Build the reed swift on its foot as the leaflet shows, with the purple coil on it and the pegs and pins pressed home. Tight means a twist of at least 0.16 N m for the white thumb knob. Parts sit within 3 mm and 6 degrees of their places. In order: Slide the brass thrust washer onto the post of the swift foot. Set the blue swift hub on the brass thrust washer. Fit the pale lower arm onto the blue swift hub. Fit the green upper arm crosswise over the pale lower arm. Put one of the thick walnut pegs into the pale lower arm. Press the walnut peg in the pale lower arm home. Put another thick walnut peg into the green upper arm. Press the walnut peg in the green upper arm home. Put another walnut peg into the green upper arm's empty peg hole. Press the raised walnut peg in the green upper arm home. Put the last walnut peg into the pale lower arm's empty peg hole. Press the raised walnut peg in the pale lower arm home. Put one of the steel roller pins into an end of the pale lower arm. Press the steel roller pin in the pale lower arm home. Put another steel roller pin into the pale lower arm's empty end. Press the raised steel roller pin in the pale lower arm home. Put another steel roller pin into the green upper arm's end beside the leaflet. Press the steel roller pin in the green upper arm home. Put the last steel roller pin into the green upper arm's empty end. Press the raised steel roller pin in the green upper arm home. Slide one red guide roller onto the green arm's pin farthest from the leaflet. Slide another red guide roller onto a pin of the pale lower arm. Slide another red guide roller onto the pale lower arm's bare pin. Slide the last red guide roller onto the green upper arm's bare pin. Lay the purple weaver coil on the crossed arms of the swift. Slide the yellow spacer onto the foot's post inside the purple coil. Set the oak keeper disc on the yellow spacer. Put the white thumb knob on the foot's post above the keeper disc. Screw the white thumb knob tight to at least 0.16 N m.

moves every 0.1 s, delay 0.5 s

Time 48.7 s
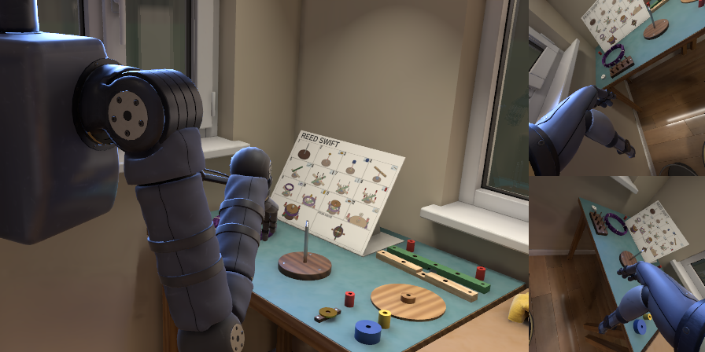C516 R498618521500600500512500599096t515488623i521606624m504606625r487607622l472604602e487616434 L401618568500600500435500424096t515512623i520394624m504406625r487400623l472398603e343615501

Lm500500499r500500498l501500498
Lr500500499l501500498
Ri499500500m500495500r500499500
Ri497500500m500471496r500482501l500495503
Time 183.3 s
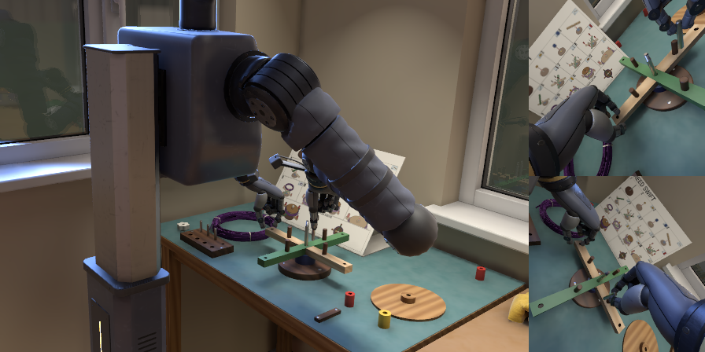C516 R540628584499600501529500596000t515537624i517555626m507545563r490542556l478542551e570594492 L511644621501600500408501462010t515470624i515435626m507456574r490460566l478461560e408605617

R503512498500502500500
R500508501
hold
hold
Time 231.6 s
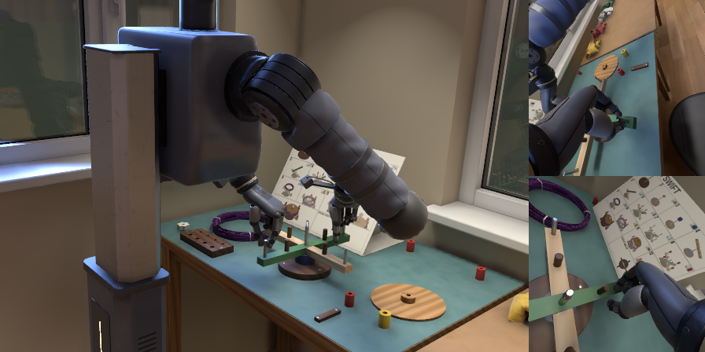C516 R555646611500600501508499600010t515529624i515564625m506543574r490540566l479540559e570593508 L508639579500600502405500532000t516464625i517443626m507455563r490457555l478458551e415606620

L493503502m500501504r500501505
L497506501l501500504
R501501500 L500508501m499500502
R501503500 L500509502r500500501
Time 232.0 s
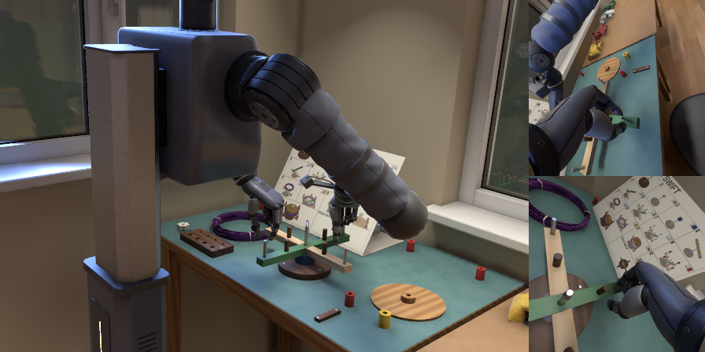C516 R555646611500600500508500600010t515529624i515564625m506543574r490540566l479540559e570593508 L507633579501600502405500532007t516468625i516438626m507455567r490459560l478460553e415606621

R501505499 L500509502
R501507499 L500509502
R501509498 L500510502i499499500
R501511498 L500510502i499498500
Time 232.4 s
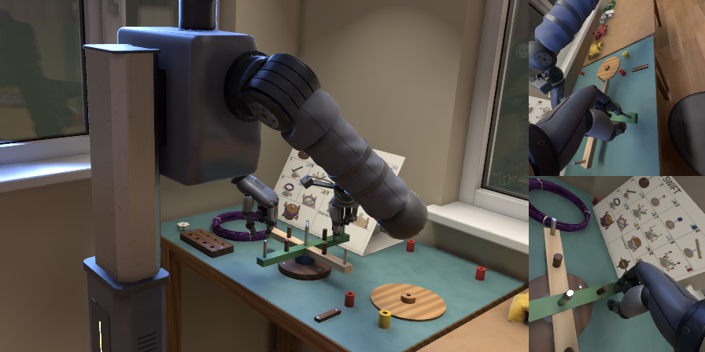C516 R555645611500600500508500600010t515529624i515564625m506543574r490540566l479540559e570593508 L504633580501600502405500532006t516469625i516438626m507457573r490460565l478461558e412604622

Ri499503501
Ri499504502 L499509503i498494502
Ri499505502
Li498492502
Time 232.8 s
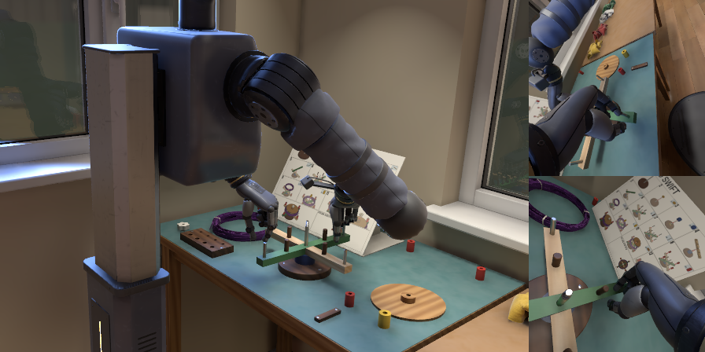C516 R555646611500600502508498600009t515529624i515563625m506543574r490540566l479540559e570593508 L504636581501600502405501532006t516469625i516439625m506457574r490460566l479461559e411603622

Ri499506502 Li498491502
Ri499507502 Li498491502
Li498490503m500500501
Ri499507502
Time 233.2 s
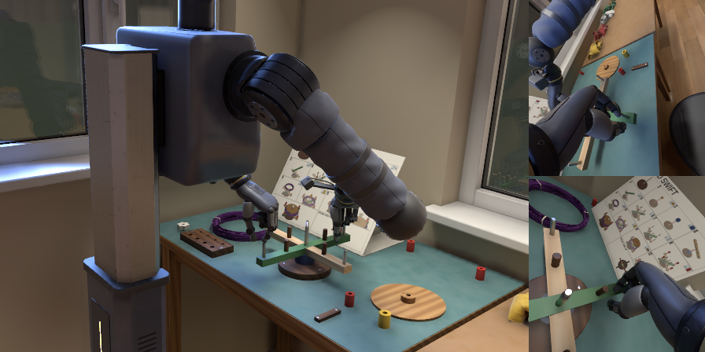C516 R555646612501600503508497600008t515529624i516561624m506543574r490540566l479540559e569593508 L505637581502600502405502532004t516469625i516442624m506457574r490460566l479461559e410603622

Ri499508502 L500508502i498490502
R501508498 L499506502
R501504498 L499503502
R501503500i499507501 L500503500
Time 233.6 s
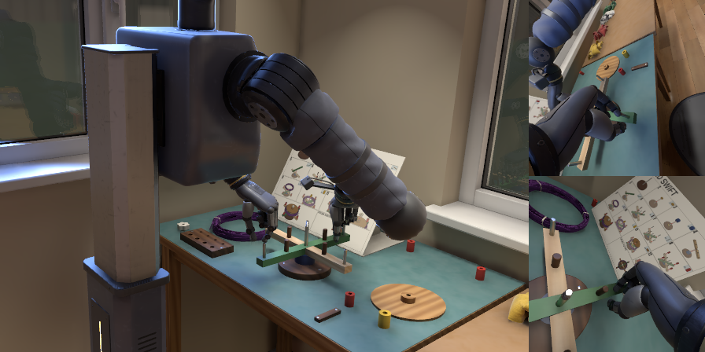C516 R555646612500600503508497600008t515529624i515562625m506543574r490540566l479540559e569593508 L504636581502600501405502532005t516469625i516441624m506457574r490460566l479461559e410603622

R500503502 L502503498
R500501502 L501500498
R500499501 L500497499i499498501
R500498501i499502500 Li499500501
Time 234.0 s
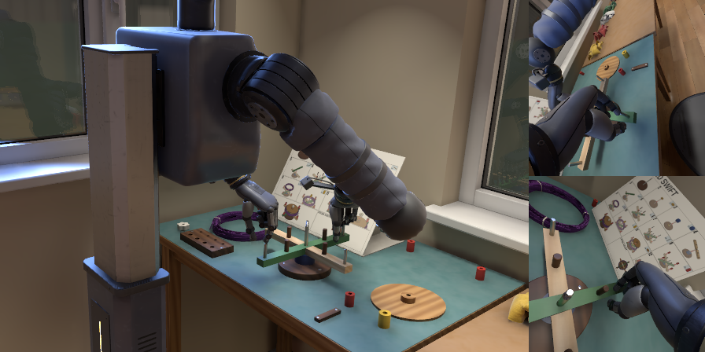C516 R555645611500600503508497600009t515529624i515564626m506543574r490540566l479540559e570593508 L504636580502600502405502532007t516469625i515436626m506457575r490460566l479461559e410603622

Ri500498499 Li500504500
Ri500495499 Li501506499
hold
R500500499t500495500i500502500 L500499500t499502500i500500499
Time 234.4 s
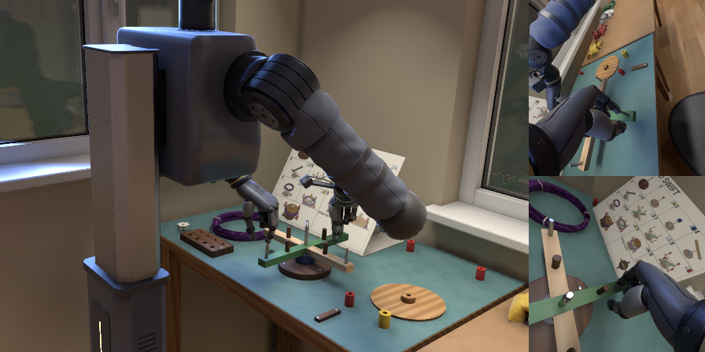C516 R555645612500600501508499600011t515529624i515568626m506543574r490540566l479540559e570593509 L504636580501600502405500532009t516469625i515433626m506457575r490460566l479461559e411604622

R500495499t500494500i500505500e503496500 L500494501t500508500i500493499
R500489498500501500500e505494499 L500489503500499500500t500508500
R500483491500502500500 L501487513500496500500i500494500
R500480482500503500500 L501488526501493500500
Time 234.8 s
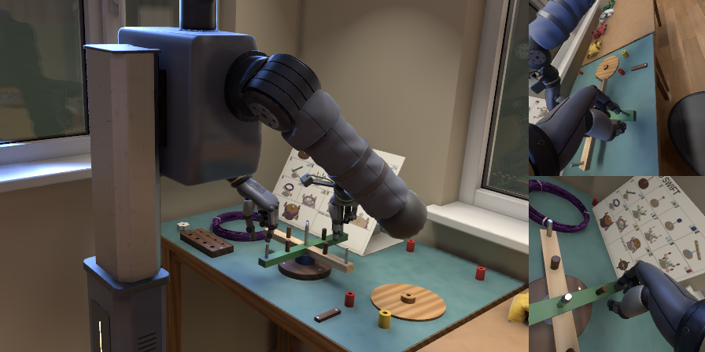C516 R555645612500600501508499600011t515529624i515567626m506543574r490540566l479540559e570593509 L504635580501600502405500532008t516469625i515435627m506457575r490460566l479461559e411604622

R501480470500504500500 L501491538501490500500
R501482459500505500500 L501495547501488500500
R500486452500505500500 L502498552502487500500
R500491449500505500500 L502500554502487501500
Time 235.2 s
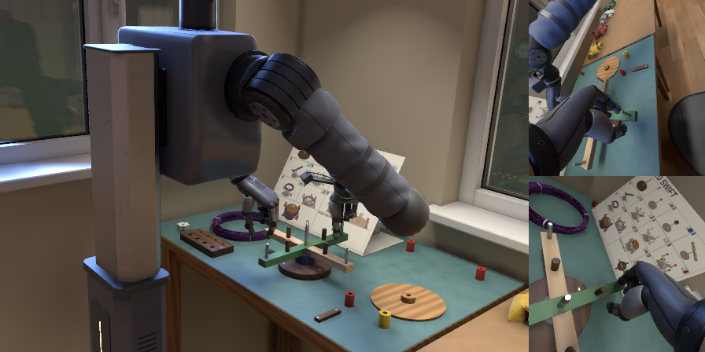C516 R555642612500600501509499600018t515524624i515570626m506543574r490540566l479540559e571591509 L504633580501600502405500531016t515475625i515432625m506457575r490460566l479461559e412604622

R501496447499505500500 L502501554502487501500
R501500447499505501500 L502502554502487500500
R500507449500505501500 L502504555502486500500
R500513450500506500500 L502505555502486500500
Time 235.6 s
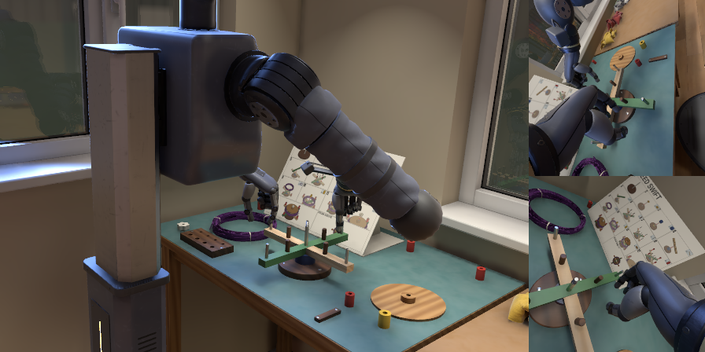C516 R555634602500600501514499599019t515523624i515571626m506543574r490540566l479540559e574589497 L504629594500600503402500520019t515477625i515429626m506457575r490460566l479461559e408598629

R501521455499506500500e490481459 L502505554502487500500
R501529462499505500500 L502505554502487500500
R501533475500504500500 L502506554502487500500
R500532487500503500500 L502508554502487500500
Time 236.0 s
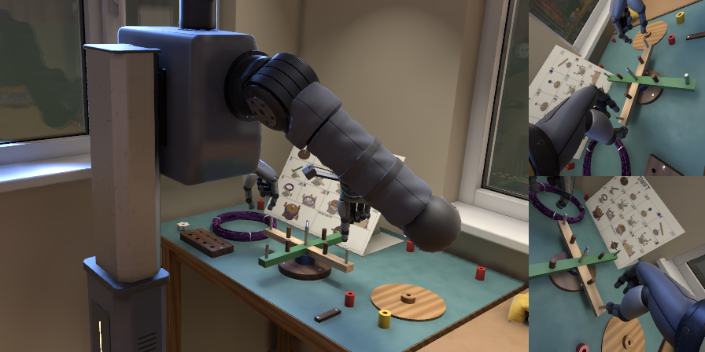C516 R556631579501600501521499598019t515523624i515571626m506543574r490540566l479540559e574584474 L505629617498600505400498500019t515477625i515429626m506457575r490460566l479461559e404590635

R500525495 L502508554502487500500
R500517499500501500500 L502508554502486501500
R500508501 L502509554502486501500
L502510553502487500500
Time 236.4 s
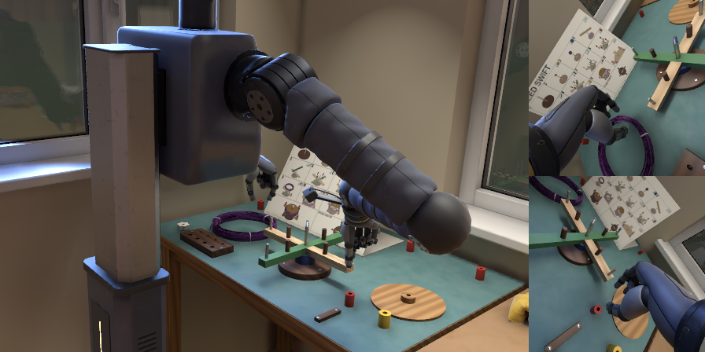C516 R557640556501600501531499595019t515523624i515571626m506543574r490540566l479540559e569577455 L505631645497600507403498477019t515477625i515429626m506457575r490460566l479461559e403586638

R500500500 L502510553502487500500
L502511553502487500500
L502514551502487500500
L502516548502488500500
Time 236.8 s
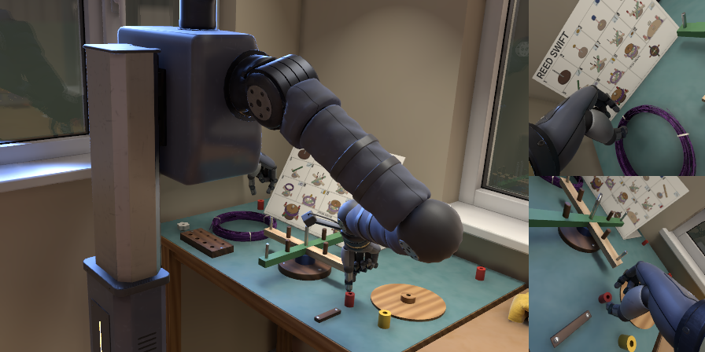C516 R557651552500600501534499594019t515523624i515571626m506543574r490540566l479540559e566580453 L505634669494599508410498457019t515477625i515429626m506457575r490460566l479461559e407586640

L502517540502489500500
L501518530502491500500
L500518517502495501500
L500515506502498501500
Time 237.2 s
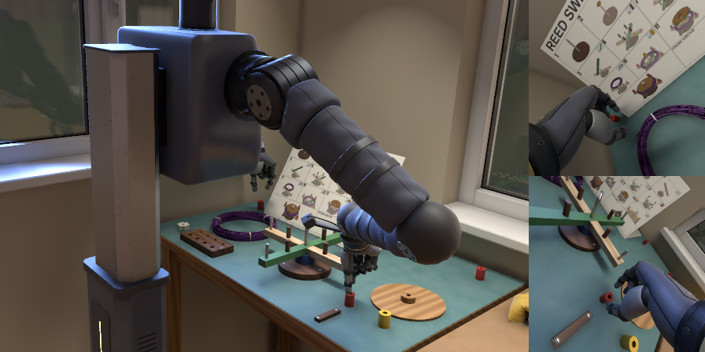C516 R557651553500600501534499594019t515523624i515571626m506543574r490540566l479540559e566580453 L505639693492599509420499440019t515477625i515429626m506457575r490460566l479461559e416589642

L501508500501499500500
L500503499
hold
hold
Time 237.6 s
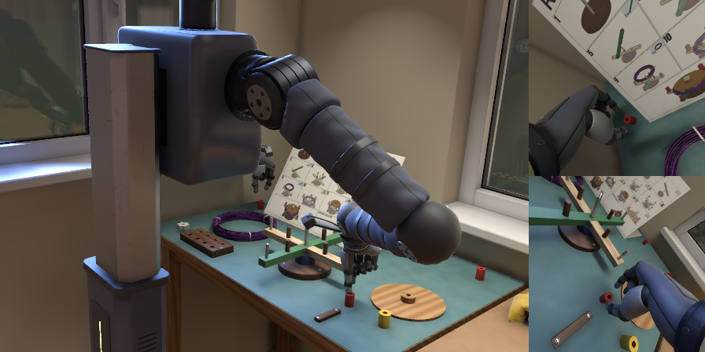C516 R557651553501600501534499594019t515523624i515571626m506543574r490540566l479540559e566580453 L505647711491599508431500427019t515477625i515429626m506457575r490460566l479461559e427591644

hold
R500503500
R500508500499500500500
R500512500
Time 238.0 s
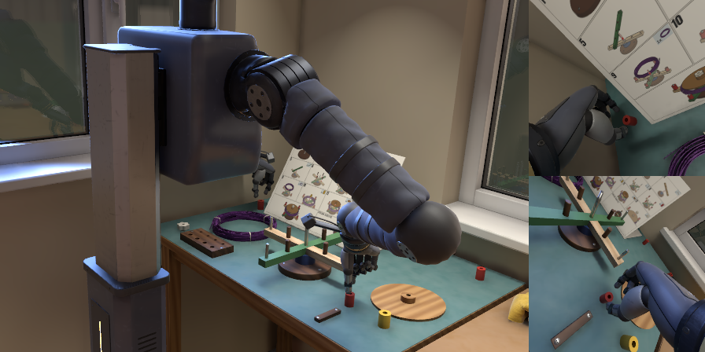C516 R557651553501600501534499594019t515523624i515571626m506543574r490540566l479540559e566580453 L505651712490599509433500426019t515477625i515429626m506457575r490460566l479461559e430592643

R501515500
R500513500500500501500
R500509500
R500505499
hold
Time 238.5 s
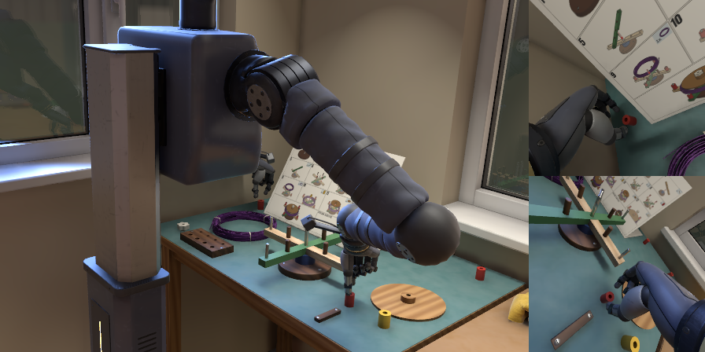C516 R557652553500600501534499594019t515523624i515571626m506543574r490540566l479540559e565581454 L505651712490599510433500426019t515477625i515429626m506457575r490460566l479461559e430592643

hold
hold
Rt500506500i500493500
hold
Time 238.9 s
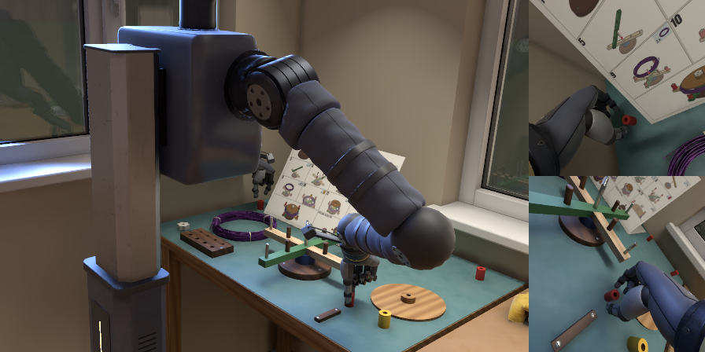C516 R557658553500600500534500594019t515523624i515571626m506543574r490540566l479540559e564583455 L505651712490599510433500426019t515477625i515429626m506457575r490460566l479461559e430592643

Ri500493500
Rt500504500i501493500
Rt500504500i501493500
Rt500500499i500497499
Rt501505499i501494498m500500499r500500499
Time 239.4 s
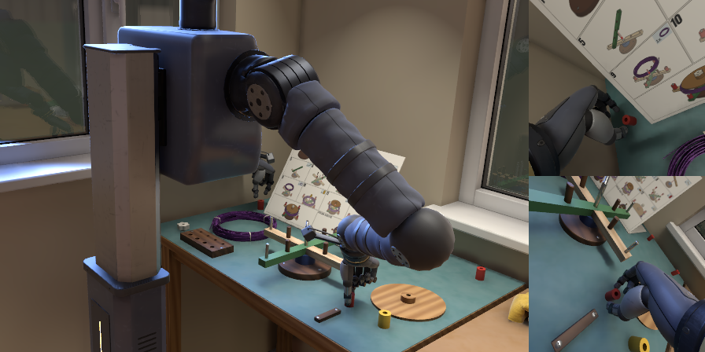C516 R557659553500600500534500594014t515526624i515568626m506543574r490540566l479540559e564583455 L505651712490599510433500426019t515477625i515429626m506457575r490460566l479461559e430592643

Rt501510497i502490496m500500497r500500497l500500498
Rt501513496i502489496
Rt501512497m500500497r500500497l501500497
Rt501512497i502489497m500500497r500500497
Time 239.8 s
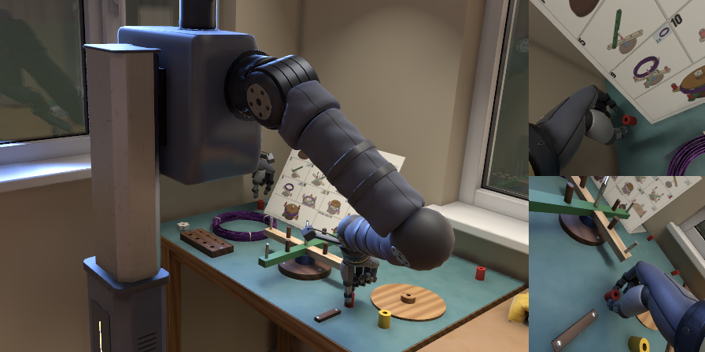C516 R557659553500600500534500594008t515529625i515562626m506543574r490540566l479540559e564583455 L505651712490599510433500426019t515477625i515429626m506457575r490460566l479461559e430592643

Rm500500497r500500497l501501498
Ri501488496m500500497r500500497l500500498
hold
Rm500500497r500500497l500500498
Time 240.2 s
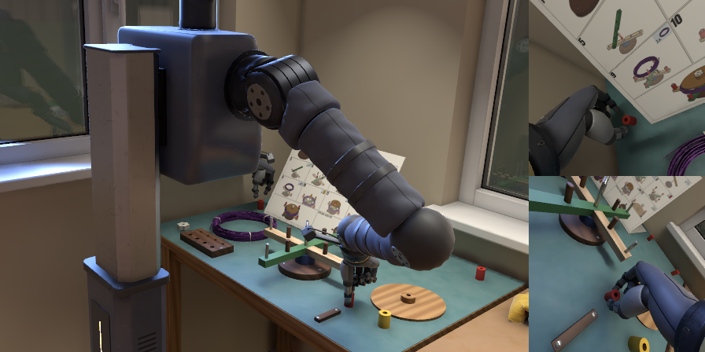C516 R557659552500600500534500594007t515530624i516560625m506543572r490540564l479540557e564583455 L505651712490599510433500426019t515477625i515429626m506457575r490460566l479461559e430592643

R500497500
R500493500
R497487502500499500500m500500497r499501498l500501498
R492481504500497500500
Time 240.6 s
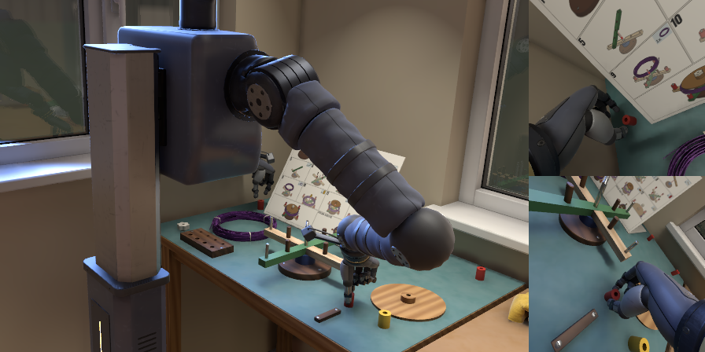C516 R557659552500600500534500594007t516530624i516560626m506544568r491540560l479540555e564583455 L505651712490599510433500426019t515477625i515429626m506457575r490460566l479461559e430592643

R484476509500495500500
R476474514499494500500m500501499r500502499l500501499
R469473517500493500500
R466472519500492500500e505512521
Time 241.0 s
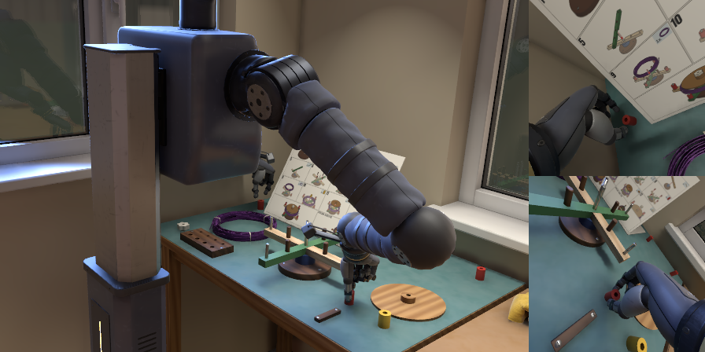C516 R557657553500600500534500594007t515530624i515560625m507544566r491540558l479540553e564583455 L505651712490599510433500426019t515477625i515429626m506457575r490460566l479461559e430592643

R463473520500492500500
R463474521500492500500
R462475522500492501500
R461476522500491501500
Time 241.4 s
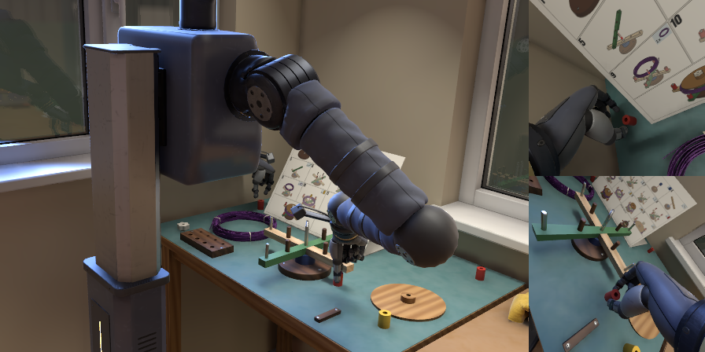C516 R550648556500600500527500596007t515530624i515560625m507544563r490541556l478541551e566583457 L505651712490599510433500426019t515477625i515429626m506457575r490460566l479461559e430592643

R461479521500492500500
R463481521500492500500e493518546
R466486519500493501500e492514543
R472493516500494500500e490511534
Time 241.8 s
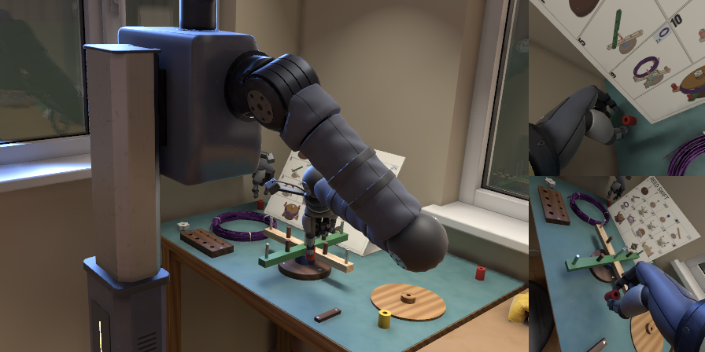C516 R532634566500600500514500599008t515530624i515560625m507545563r490542556l478542551e566590468 L505651712490599510433500426019t515477625i515429626m506457575r490460566l479461559e430592643

R481501510500496500500
R492508504
R498509500
hold
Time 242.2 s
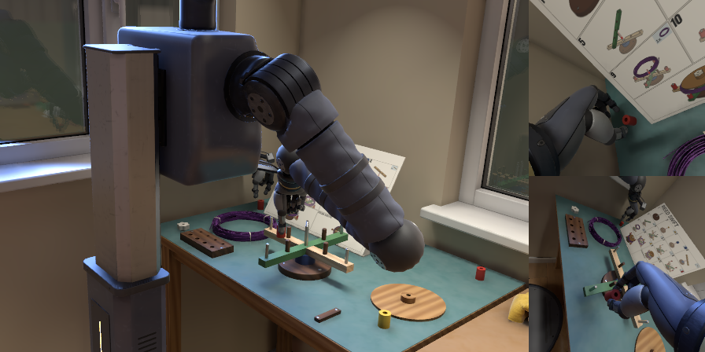C516 R515625575500600500501500600007t515530624i515560625m507545563r490542556l478542551e563599487 L505651712490599510433500426019t515477625i515429626m506457575r490460566l479461559e430592643

hold
hold
R500500500
hold
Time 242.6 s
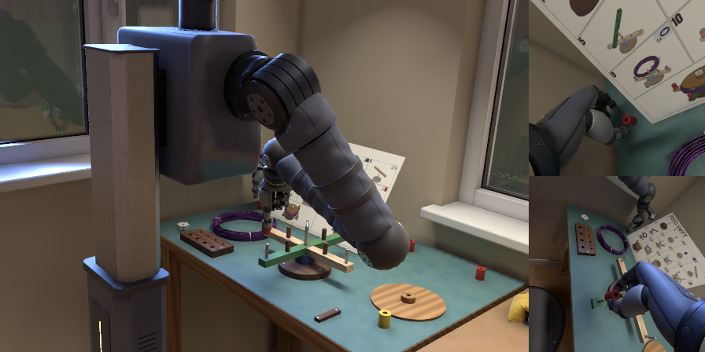C516 R508626578499600500497500600007t515530624i515560625m507545563r490542556l478542551e559603496 L505651712490599510433500426019t515477625i515429626m506457575r490460566l479461559e430592643

hold
hold
R502505500500500501500
R504510500499500503500
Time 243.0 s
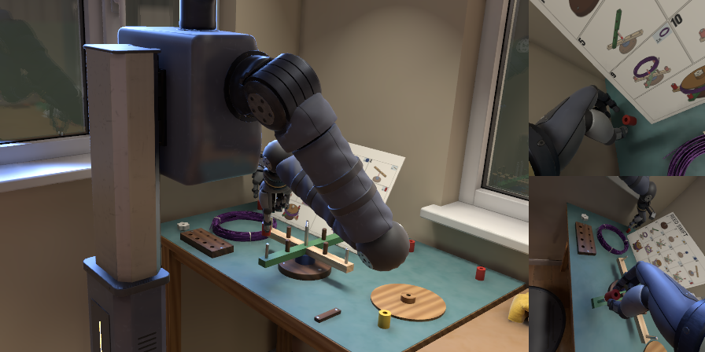C516 R508627578499600500497500600007t515530624i515560625m507545563r490542556l478542551e559603495 L505651712490599510433500426019t515477625i515429626m506457575r490460566l479461559e430592643

R503511500
R502510500500500502500
R501509499
R500507500
R500506500
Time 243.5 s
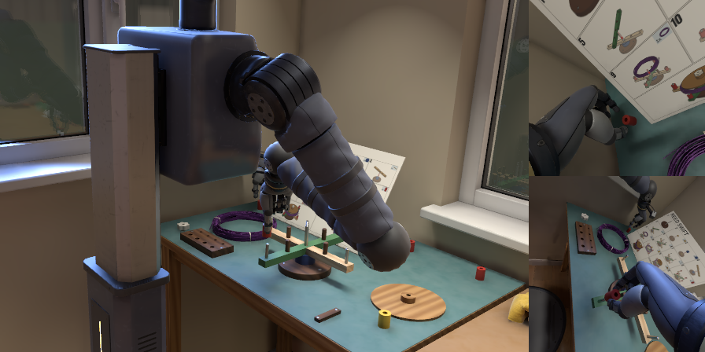C516 R508628578499600500497500600007t515530624i515560625m507545563r490542556l478542551e559603494 L505651712490599510433500426019t515477625i515429626m506457575r490460566l479461559e430592643

R500506500
R500509500
R499511500
R499512499
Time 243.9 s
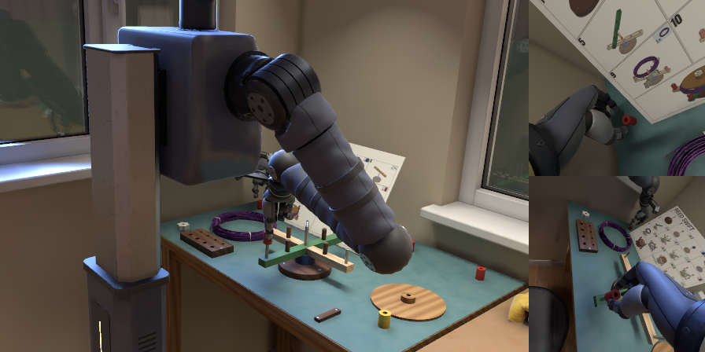C516 R509633578496600499497501600007t515530624i515560625m507545563r490542556l478542551e560603491 L505651712490599510433500426019t515477625i515429626m506457575r490460566l479461559e430592643

R499512499
R499510500500500498500
R499508500501500496500
R498504500501500497500
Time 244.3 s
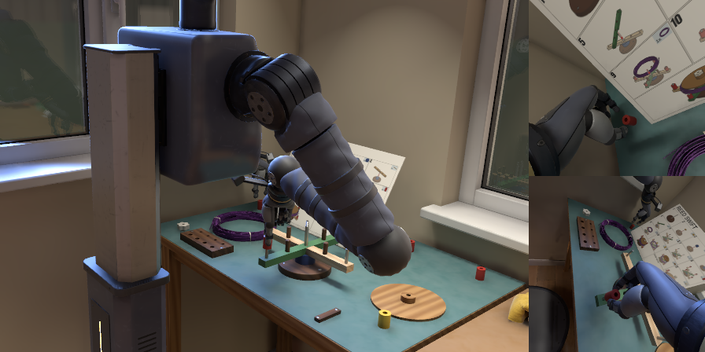C516 R509636578496600499497501600007t515530624i515560625m507545563r490542556l478542551e559603490 L505651712490599510433500426019t515477625i515429626m506457575r490460566l479461559e430592643

hold
hold
hold
Rt500506499i501494499
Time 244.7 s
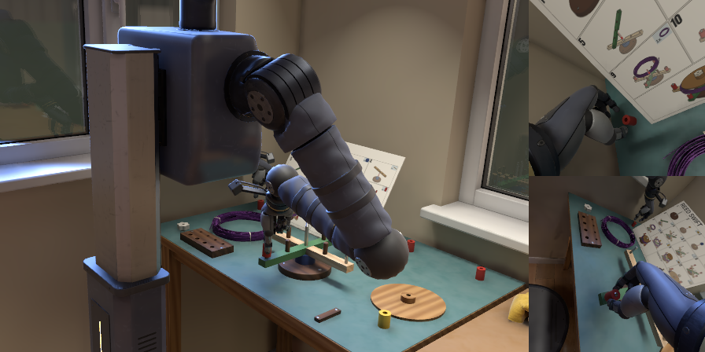C516 R509641578498600499497501600007t515530624i515560625m507545563r490542556l478542551e557604488 L505651712490599510433500426019t515477625i515429626m506457575r490460566l479461559e430592643

R500500500t499500500i500499500
Rt500499500i500501500
Rt500497500i500502500
Rt501497500i500504500
Rt500493500i499509500m500500502r500499502l500499501
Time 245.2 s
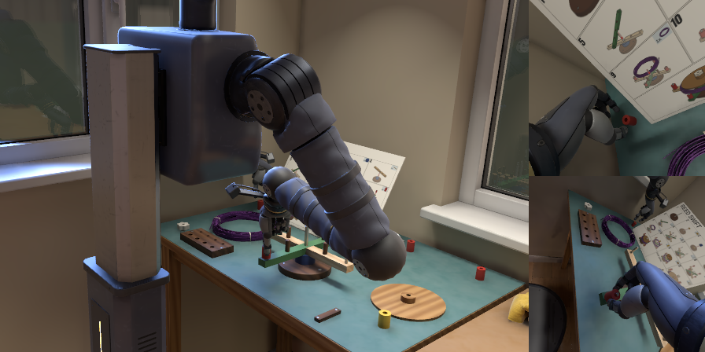C516 R509642578499600500497500600007t515530624i515560625m507545563r490542556l478542551e556605488 L505651712490599510433500426019t515477625i515429626m506457575r490460566l479461559e430592643

Rt500496500m500497504r500497503l501497503
Rm500499507r500499506l500499504
Rm500500506r500499504l500499503
Rm500501506r500500503l500501504
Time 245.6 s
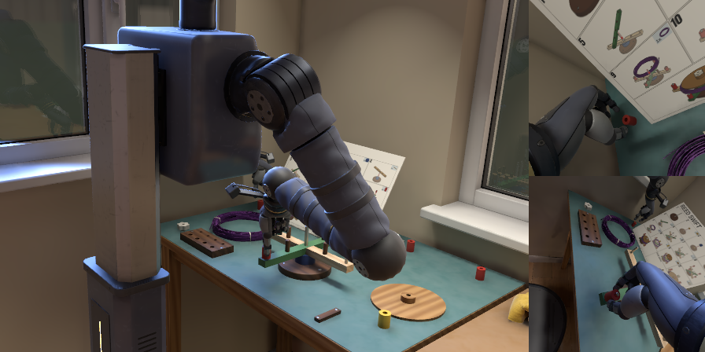C516 R509642578499600500497500600011t515528625i515562626m507545563r490542556l478542551e556605488 L505651712490599510433500426019t515477625i515429626m506457575r490460566l479461559e430592643

Rm499500505r500500502l501499504
Rm499500502r500500502l501499504
Rm500500502r500500502
Rr500500502
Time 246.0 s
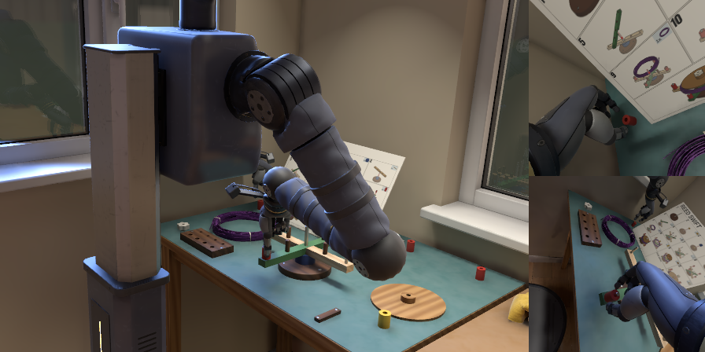C516 R509642578499600500497500600019t515523624i515571626m507543567r490540559l478540553e556605488 L505651712490599510433500426019t515477625i515429626m506457575r490460566l479461559e430592643

R500497500r500500502
R500492499
R503486500
R510481501500502499500
R522482501501504499500e514490499
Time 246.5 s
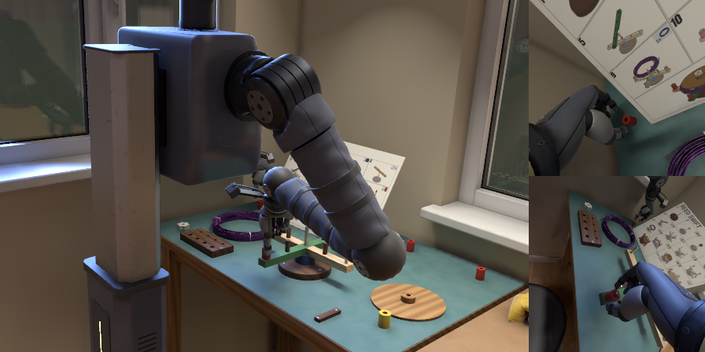C516 R509642578499600500497500600020t515523624i515572626m506543573r490540564l479539559e556605488 L505651712490599510433500426019t515477625i515429626m506457575r490460566l479461559e430592643

R536489502502505498500
R547495502503507497500
R551497502504508497500
R552499502504508497500
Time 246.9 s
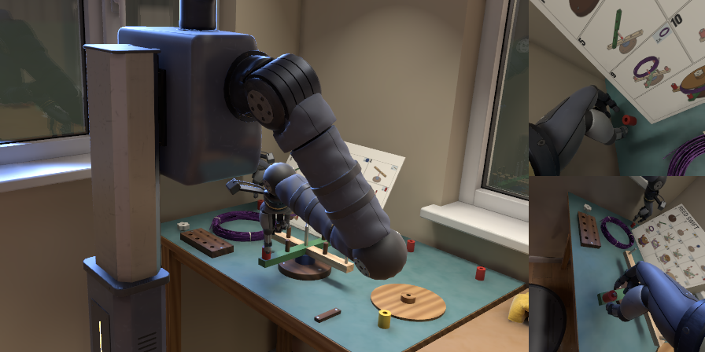C516 R509640578499600500497500600020t515523624i515572626m507543574r490540566l479539559e557604489 L505651712490599510433500426019t515477625i515429626m506457575r490460566l479461559e430592643

R552500503503507497500
R552500503503507497500
R552501503503508497500e511485489
R552502503503508497500e509486491
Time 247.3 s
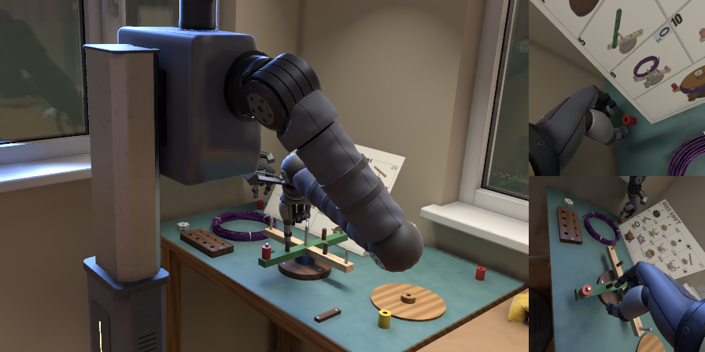C516 R521633579502600502503498600020t515523624i515572626m507543574r490540566l479539559e564599486 L505651712490599510433500426019t515477625i515429626m506457575r490460566l479461559e430592643

R553502503504508497500e506489493
R552503503504508497500e505492494
R552503503504508496500e505494498
R552503503503508496500
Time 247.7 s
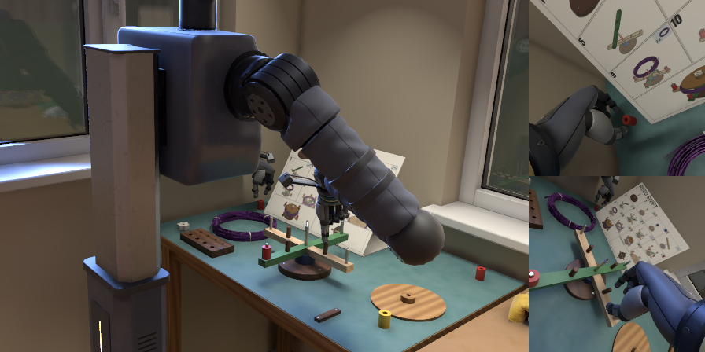C516 R547633581507599507516491598020t515523624i515572626m507543574r490540566l479539559e569592479 L505651712490599510433500426019t515477625i515429626m506457575r490460566l479461559e430592643

R551504503503508497500
R551504503503508497500
R552505503504508497500
R551506503504508497500
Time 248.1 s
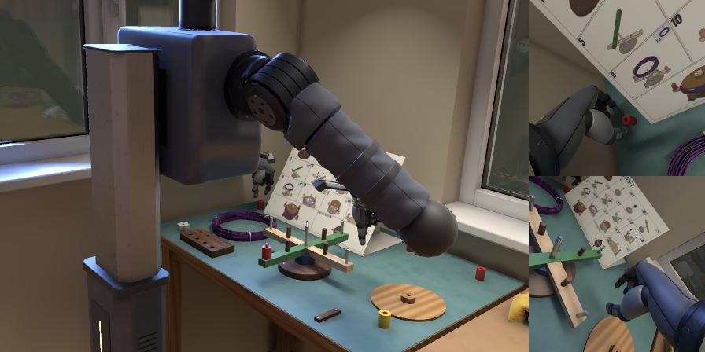C516 R568634583512599511526486596020t515523624i515572626m507543574r490540566l479539559e573586475 L505651712490599510433500426019t515477625i515429626m506457575r490460566l479461559e430592643

R551506503503508496500
R551507503503508496500
R551508503503508496500
R550509503504507497500
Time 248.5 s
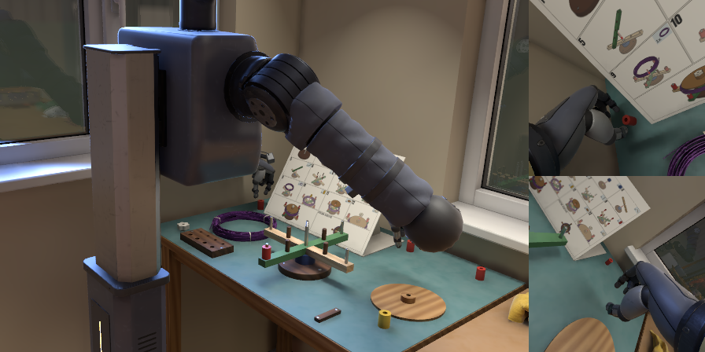C516 R591635585518597514537480591020t515523624i515572626m507543574r490540566l479539559e575585477 L505651712490599510433500426019t515477625i515429626m506457575r490460566l479461559e430592643

R549511503504507497500e503500524
R543514503503507497500
R533516503502506497500 L500500500
R521517502502505498500
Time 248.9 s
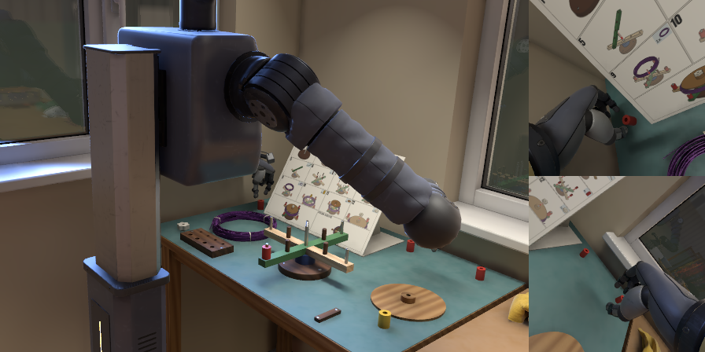C516 R617638588525595517548473584020t515523624i515572626m507543574r490540566l479539559e575586482 L505651712490599510433500426019t515477625i515429626m506457575r490460566l479461559e430592643

R509515500
R502511500
hold
R499501500
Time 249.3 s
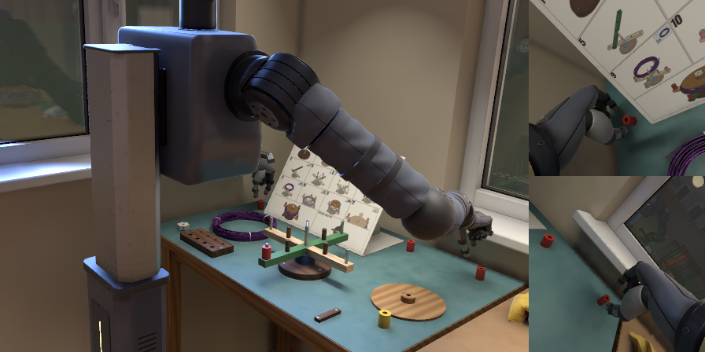C516 R639643590530593519555467577020t515523624i515572626m507543574r490540566l479539559e576586493 L505651712490599510433500426019t515477625i515429626m506457575r490460566l479461559e430592643

hold
hold
hold
R501505500500500499500
